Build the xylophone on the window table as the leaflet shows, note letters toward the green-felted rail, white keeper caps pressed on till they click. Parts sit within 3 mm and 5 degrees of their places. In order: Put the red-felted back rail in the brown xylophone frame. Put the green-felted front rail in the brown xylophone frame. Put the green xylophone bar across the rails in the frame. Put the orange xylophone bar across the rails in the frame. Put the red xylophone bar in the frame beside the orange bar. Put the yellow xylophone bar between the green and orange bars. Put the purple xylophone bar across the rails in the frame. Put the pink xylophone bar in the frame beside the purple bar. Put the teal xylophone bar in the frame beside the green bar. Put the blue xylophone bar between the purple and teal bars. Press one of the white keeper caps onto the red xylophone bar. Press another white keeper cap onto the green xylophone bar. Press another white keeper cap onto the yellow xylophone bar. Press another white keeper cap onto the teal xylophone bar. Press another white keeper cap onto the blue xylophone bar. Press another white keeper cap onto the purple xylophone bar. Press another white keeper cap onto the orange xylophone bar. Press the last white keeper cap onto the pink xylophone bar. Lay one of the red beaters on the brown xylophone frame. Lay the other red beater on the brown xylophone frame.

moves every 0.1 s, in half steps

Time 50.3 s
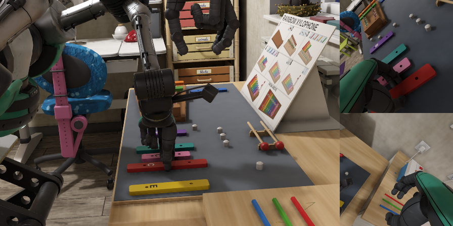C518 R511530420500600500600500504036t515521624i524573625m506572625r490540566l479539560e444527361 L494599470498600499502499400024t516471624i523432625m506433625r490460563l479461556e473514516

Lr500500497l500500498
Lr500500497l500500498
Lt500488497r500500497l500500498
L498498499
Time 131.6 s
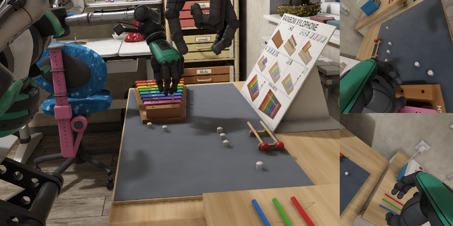C518 R511530420500600500600500504036t515521624i524573625m506572625r490540566l479539560e444527361 L493580552500600501453499588024t515473625i524434625m506434626r490460566l479460559e409536610

L489508391500566500500
L492534405498558499500e590540482
L494558425497546501500
L495560456499526502500
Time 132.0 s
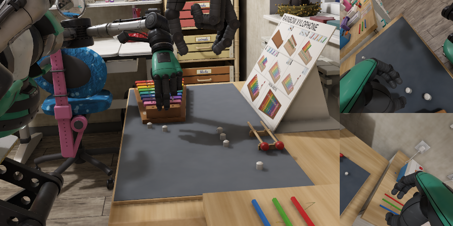C518 R511530419500600500600500504036t515521624i524573625m506572625r490540566l479539560e444527361 L491586532500600500492500600024t515473625i524434625m506434626r490460566l478461560e427545607

L497546482
L499524497
hold
L499500502
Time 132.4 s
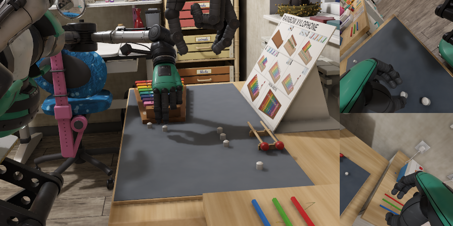C518 R511530420500600500600500504036t515521624i524573625m506572625r490540566l479539560e444527361 L491592530500600500496500600024t515473625i524434625m506434626r490460566l478461560e429547606

hold
L502502501
L503514502
L507528504t500497500i500501501m500502500
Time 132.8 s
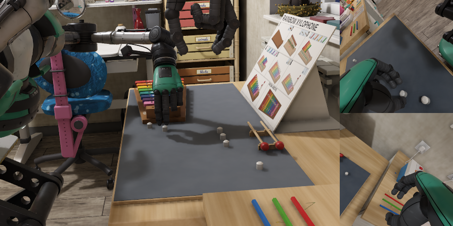C518 R511530420500600501600500504036t515521624i524573625m506572625r490540566l479539560e444527361 L491594530500600500496500600024t515473625i524434625m506434626r490460566l478461560e429547606

L505530503498502499500t500496499i499500500m500502499
L503524502t500491498i499503500m500504499r500500498l501499498
Lt499500500i500502500m500501500r500499500l501500500
L500504500t500502500r500500501
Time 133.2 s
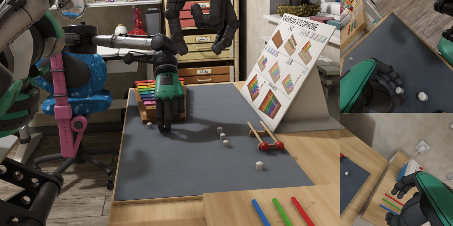C518 R511530420500600500600500504036t515521624i524573625m506572625r490540566l479539560e444527361 L492598531500600499497501600016t515468624i523436625m506437625r490460566l479461559e429549606

Lt500504501r500500501l500500501
Lt500497500i500505500m500505500
hold
Lt500497500i500503500m500501500
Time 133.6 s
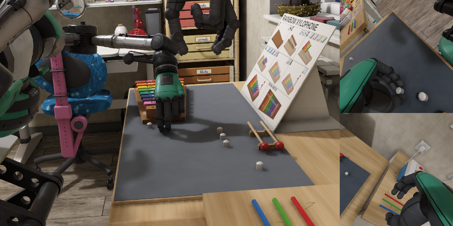C518 R511530420500600500600500504036t515521624i524573625m506572625r490540566l479539560e444527361 L492598531500600499497501600011t515467624i524440626m506441625r490460566l479461560e429549606

Lt500496499i500502499m500501499r500500499l500500499
Lt500499500i500501500m500501500
Lt500498500i500502500
Lt501494498i499504499m500503499r500500498l501500499
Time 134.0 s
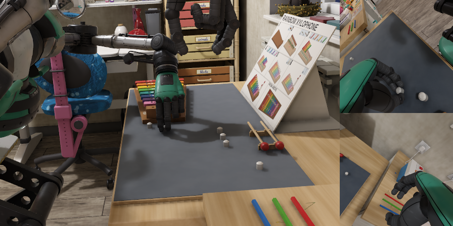C518 R511530420500600500600500504036t515521624i524573625m506572625r490540566l479539560e444527361 L492598531500600499497501600009t515465624i524441625m506441625r490460565l478461559e429549606

Lt501489497i499506498m500505498r500500497l501500497
Lt501491497i499504498m500504498r500500497
Li499505498m500504498r500500497l501500497
Lt501493498i499505499r500500497
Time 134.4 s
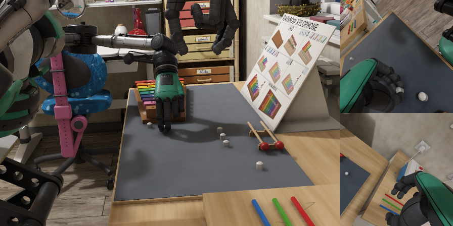C518 R511530420500600500600500504036t515521624i524573625m506572625r490540566l479539560e444527361 L492598531500600499496501600006t515463624i523442625m506442625r490460561l479461555e429549606

Ll500500498
Lr500499497l500500498
L500486500t500490497i499506498m500504499l500499498
L500464500r500499498l500499498
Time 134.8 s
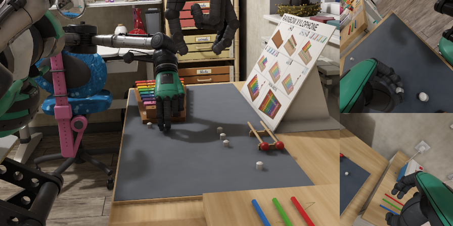C518 R511530420500600500600500504036t515521624i524573625m506572625r490540566l479539560e444527361 L492597531500600499496501600006t515463624i524443625m506442625r490459558l479460553e429549606

L500436514500492500500t501489496m500505498r500499498
L502414537500478500500i499506498m500506498l500499499
L504418571502462501500r499499499l500499499
L505446600502446501500
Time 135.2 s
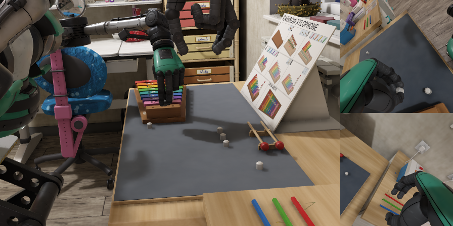C518 R511530419500600501600500504036t515521624i524573625m506572625r490540566l479539560e444527361 L493581541500600500478500598005t515463623i524443625m506443625r490458557l478459551e423543608

L507474619500436500500
L507492626500432500500t501490497r500499499
L508498629500432500500
L508500629500432500500e423468494
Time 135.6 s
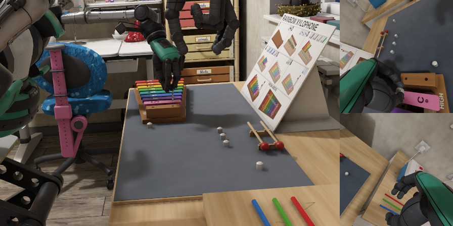C518 R511530420500600501600500504036t515521624i524573625m506572625r490540566l479539560e444527361 L495580566500600500435500576005t515463624i524443625m506443625r490458556l478459551e403533610

L509498627500432500500e437474491
L509498627502430501500e452476490
L506502627502430501500e462478490
L509498627503432499500
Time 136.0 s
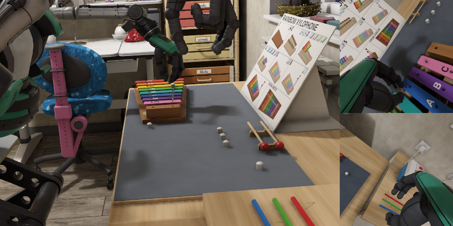C518 R511530420500600501600500504036t515521624i524573625m506572625r490540566l479539560e444527361 L496579592500600500407500537005t515463624i524443625m506443625r490458556l478459551e392528608

L508502624503434499500
L507502619502436501500
L506512594500448500500
L504524553501470498500
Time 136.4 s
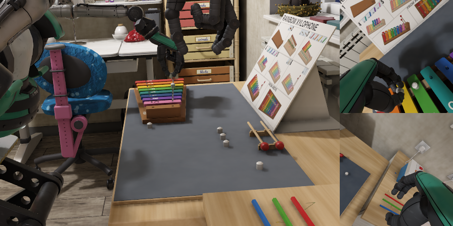C518 R511530420500600501600500504036t515521624i524573625m506572625r490540566l479539560e444527361 L497581614500600499400500497005t515463624i524443625m506443625r490458556l478459551e390525607

L503526518503490499500
L501516503
L500504500502500501500
hold
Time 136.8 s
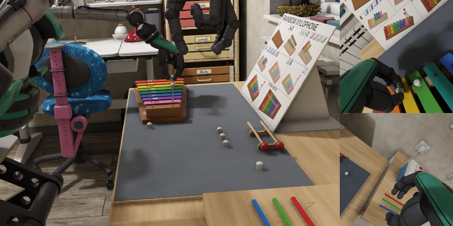C518 R511530420500600500600500504036t515521624i524573625m506572625r490540566l479539560e444527361 L498584615499600500400499495005t515463624i524443625m506443625r490458556l478459551e391525607

hold
L501500498
L503502499
L503504499498500499500
L501508498
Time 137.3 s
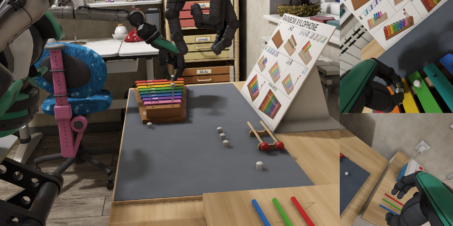C518 R511530420500600500600500504036t515521624i524573625m506572625r490540566l479539560e444527361 L498584615499600500400499495005t515463624i524443625m506443625r490458556l478459551e391526607

L500510500
L500510500
L500508500
hold
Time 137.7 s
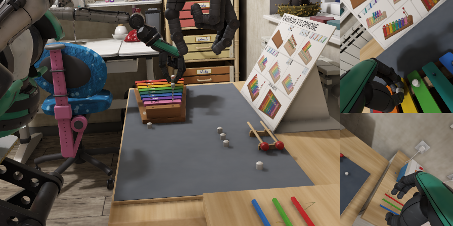C518 R511530420500600500600500504036t515521624i524573625m506572625r490540566l479539560e444527361 L498586615500600500400500495005t515463624i524443625m506443625r490458556l478459551e391526607

hold
hold
L500502500t502485495i498508497m500507496
L500506500t503478491i498512495m499511494
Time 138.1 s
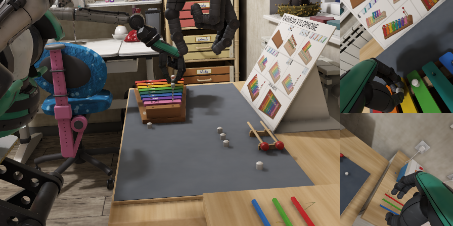C518 R511530420500600500600500504036t515521624i524573625m506572625r490540566l479539560e444527361 L498586615500600500400500495005t515463624i524443625m506443625r490458556l478459551e392526607

L498512499t503477490
L498514499i497512495
L500516500
Lr500499500
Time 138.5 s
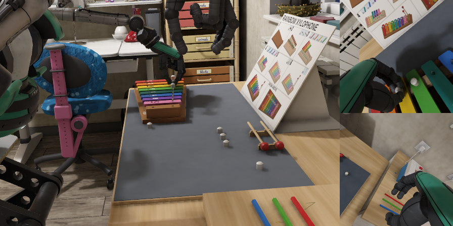C518 R510530419500600501600500504036t515521624i524573625m506572625r490540566l479539560e444527361 L498588615500600500400500495003t515462623i524444625m505444624r490458556l478459551e392526607

L500514500
hold
L498514499
L500516500
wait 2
L500504500t502480492i498510496m500509496
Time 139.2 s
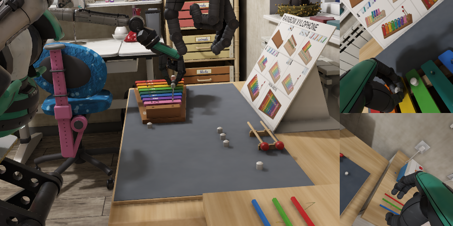C518 R510530419500600501600500504036t515521624i524573625m506572625r490540566l479539560e444527361 L498588615501600500400501495003t515462623i523444625m505444624r490457556l478459551e392526607

Lt501491497i499505498m500504498
L500502500t500501500i500499500m500500499
L498498499m500499500
Lt500501500i500498500m500498500
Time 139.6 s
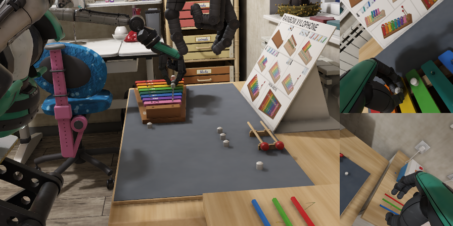C518 R511530419500600501600500504036t515521624i524573625m506572625r490540566l479539560e444527361 L498588615500600500400500495006t515464624i524443625m505443624r490457556l478459551e392526607

L500498500t500501500i500498500m500498501
Lt500503500i500496500m500496500
Lt500506500i500494500m501494501r500502503l500500503
Lr500501503l500501503
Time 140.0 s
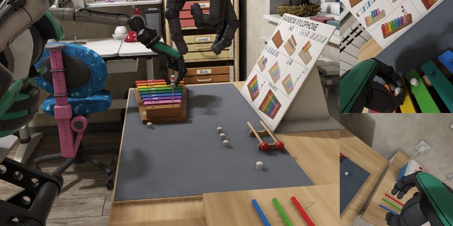C518 R511530420500600501600500504036t515521624i524573625m506572625r490540566l479539560e444527361 L498588615500600500400500495014t515468624i524438625m505438624r490457557l478459552e392526607

L499494502t500504501i500496501m501497501r500502506l501502506
L499476502t500503501m501497501r500500504
L502456494500502500500i500498500m500498500r500500504l500500503
L512456455500514500500r500500502l500500502
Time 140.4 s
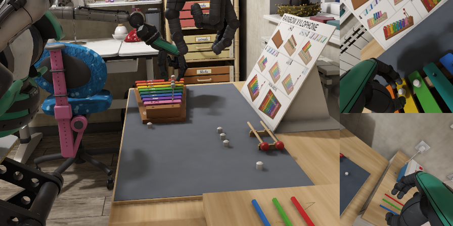C518 R511530420500600500600500504036t515521624i524573625m506572625r490540566l479539560e444527361 L498583614500600500400500496023t515473625i524434626m506434625r490459563l479461558e391525607

L525470414500528500500r500500502
L536486385500538500500
L537496379500540500500r500501501l500500501
L538500377500540500500r500501501
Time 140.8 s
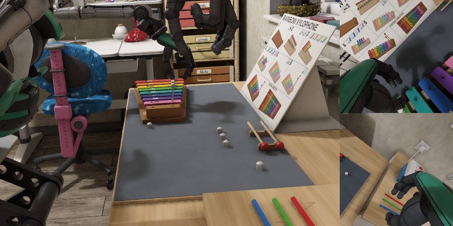C518 R511530419500600500600500504036t515521624i524573625m506572625r490540566l479539560e444527361 L504579594500600500402500519024t515473625i524434625m506434625r490459565l478461559e398529609

L537500379500538500500
L537500376500538500500r500500501
L537500376500540500500l501500500
L538500377498540499500
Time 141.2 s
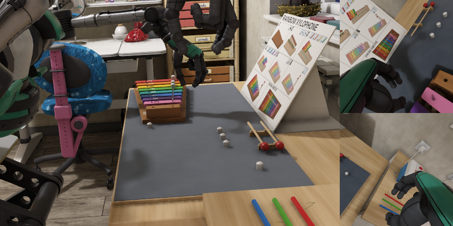C518 R511530420500600500600500504036t515521624i524573625m506572625r490540566l479539560e444527361 L512580569499600501411499545024t515473625i524434625m506434625r490459566l478461560e413538610

L537500379498540499500e595548482
L537500379500538500500
L536498378501538498500
L536502378500540500500
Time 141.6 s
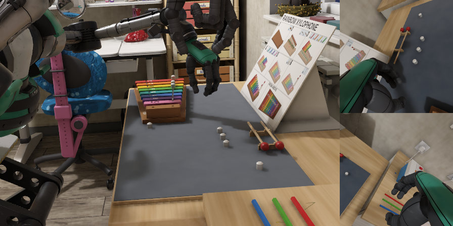C518 R511530420500600500600500504036t515521624i524573625m506572625r490540566l479539560e444527361 L519580548499600501424499565024t515473625i524434625m506434625r490459566l479461560e433548604

L535508382498538499500
L531534396498532499500e577528450
L523558420498526499500
L514560456
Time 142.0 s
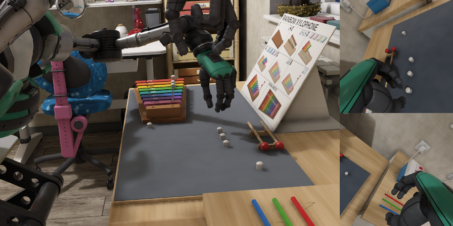C518 R511530419500600500600500504036t515521624i524573625m506572625r490540566l479539560e444527361 L526586523499600500445499583024t515473625i524434625m506434625r490459566l479461560e450555594

L505546484501506498500
L500524500501500498500
L497510501
hold
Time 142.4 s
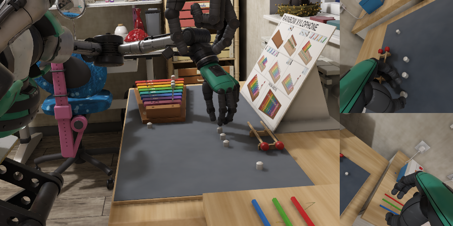C518 R511530420500600500600500504036t515521624i524573625m506572625r490540566l479539560e444527361 L527592521500600501447499585024t515473625i524434625m506434625r490459566l479461560e451557592

L500500500
L502502501
L504514505
L506526506497500501500t500497500i500502500m500502500
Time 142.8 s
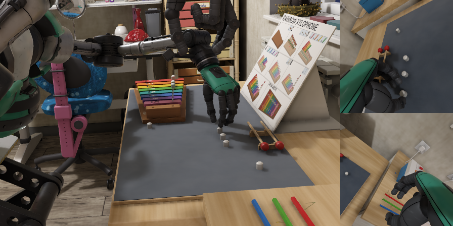C518 R511530419500600501600500504036t515521624i524573625m506572625r490540566l479539560e444527361 L527594522500600501446499584024t515473625i524434625m506434625r490459566l479461560e450557592

L504530505t501496499i500501500m500501500
L502522501t501492498i500503499m500503499r500500498l500500498
L500512500t500499500i500499500m501500500r500501500l500501500
L500504500t500496500i500501500m500502500r500500499l500500499
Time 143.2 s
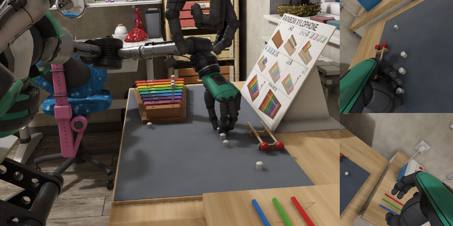C518 R511530420500600501600500504036t515521624i524573625m506572625r490540566l479539560e444527361 L528598522499600499447500584017t515468624i524435625m506436625r490460565l479461559e450559592

Lt500493498i499503499m500503499r500500497l500499498
Lt500501500i500500501m500501500r500500501l500500501
Lt500500501i500502501m500503501
Li501502501
